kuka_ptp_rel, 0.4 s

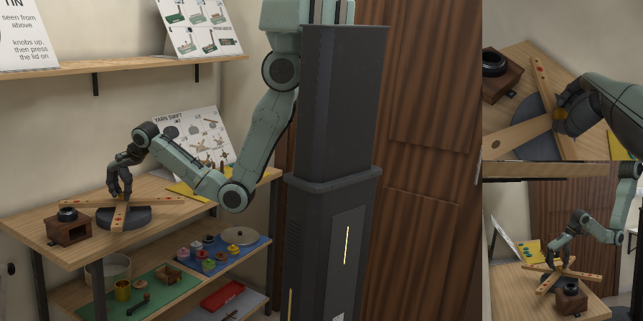R joints -36 13 111 -14 -90 20, 548 301 918, 0 0 -100, 98 21 0, 30, tips 20 28 149, 31 79 150, 8 76 150, -13 48 80. Torso joints 660. Base. Camera -822 855 1504, 75 -59 -30, -61 -79 2

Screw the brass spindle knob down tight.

PTP_REL {A1 -2.41, A2 1.06, A3 -1.51, A4 -6.54, A5 -2.60, A6 9.30}
GRIP(26.2)
SET_index({index_x 0.1, index_y -4.6, index_z 0.6})
SET_middle({middle_x 0.0, middle_y 1.7, middle_z -0.3})
